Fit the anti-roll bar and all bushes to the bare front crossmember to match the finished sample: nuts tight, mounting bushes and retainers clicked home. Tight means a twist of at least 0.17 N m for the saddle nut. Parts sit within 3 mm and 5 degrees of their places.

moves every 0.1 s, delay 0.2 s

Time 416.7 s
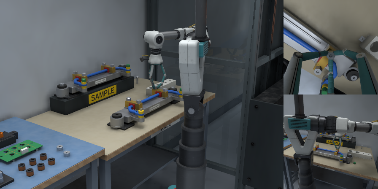C519 R516679816500600500555500583017t500486698i513508698m487508698e586606871

R500497499500570500500
R500497499501570501500
R501497499501570501500t500533485i458475475m542475474
R501497499501569500500t500534485i457474474m543474474
R501497499500569500500
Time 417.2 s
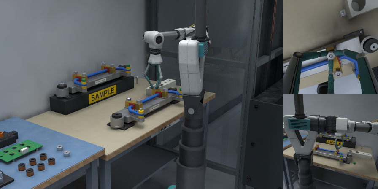C519 R516679816500600500600500498017t500486697i513508698m487508698e586606871

R501497499500569500500
R501497499500570500500t500533485i457475474
R501497499500566500500i458475475
R501497499500547500500
R501497498500525500500i457476475m541474475
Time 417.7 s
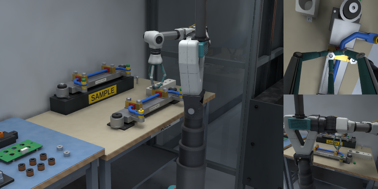C519 R516679816500600500552500415017t500486697i513508698m488508698e586607871

hold
R502497498501502500500t500532486i455480476m538472476
hold
hold
R501497499500500500500i455481476m537471476
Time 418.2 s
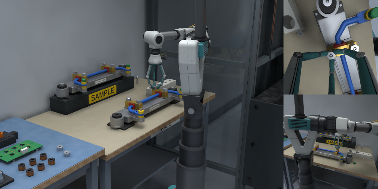C519 R516679816500600500513500401017t500486697i515506698m490510698e586607871

hold
Rt500531487i456482477m536471477
R501497498500506500500
R501497498500518500500
R501497498501530500500i456483477m535471477
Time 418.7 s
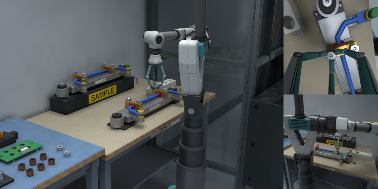C519 R516679817500600500513500401017t500486697i515507698m490510698e586607871

R502497498501537500500
R502497498501532500500
R502497498500520500500i455485477m533469478
R502497498500509500500i453487477m532468478
Rt501531487i452488476m531466478
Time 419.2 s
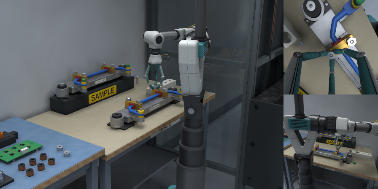C519 R516679817500600500476500403017t500486697i516505698m491510698e586607871

hold
Rt501530487i451489476m530465478
Rt501523491i465486484m527479485
Rt500508497i486497496m508490496
Rt500499500i501500500m499500500
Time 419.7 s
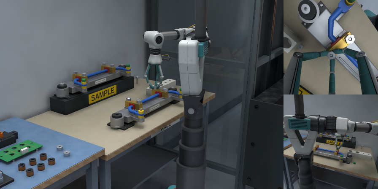C519 R516679817500600500469500405017t500486697i516505698m491511698e586607871

Rt500499500i501501500m498500500
Rt500499500i501501500m499500500
Rt500499500i502501500m499500500
Rt500495500i504504500m494502500
Rt500492501i504505500m490501500
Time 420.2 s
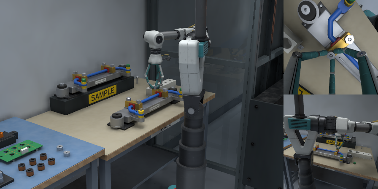C519 R516679817500600500469500405023t500483698i518506699m489513699e586607871

Rt500492501i502505500
Rt500497501i501503501m495499501
R500497499i500502501
R500491498
R501484499
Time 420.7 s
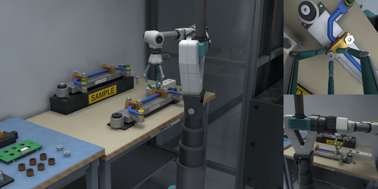C519 R516678816500600500469500405038t500475699i522512699m479513699e586607871

R501478499
R504476501500498500500t500499501i499500500m500499500
R510482505500493500500t500504499i493497498m506496498
R517489511500486500500t500501500i499500500m500499500
R528496519500478500500
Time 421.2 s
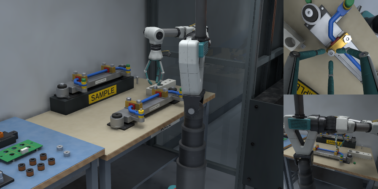C519 R517672817500600500470500405037t500475700i522512700m479512699e586606871

R536498526500470500500t500498501
R543499531500465500500e577461469
R545499533500463500500e577464463
R546498533500462500500e573466457
R545498534501462500500e567470454
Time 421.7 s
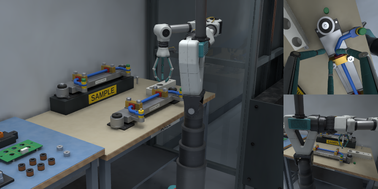C519 R529670827500600500506500400036t500476700i521512700m479512699e607595865

R546499534501462500500e559475452
R545500533501462500500
R542503531500465500500
R539510528500468500500
R530524522500475500500
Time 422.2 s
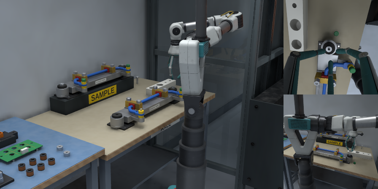C519 R548671842499600500557500418036t500475700i521512700m479512699e634584848

R521538516501481500500e509503490
R511550509e499507504
R505554504501495499500e490510514
R501546500e488509516
R500533499
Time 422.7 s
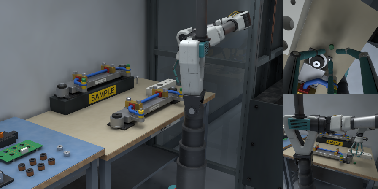C519 R558684850499600500579501439036t500475700i521512700m479512699e643582839

R499518498
R500507498
hold
hold
hold
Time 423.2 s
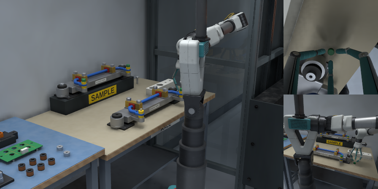C519 R558695851500600500579500439036t500475700i521512700m479512699e639584844

hold
R499499499
R498499499
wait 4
R501504498e502506497
R501509497
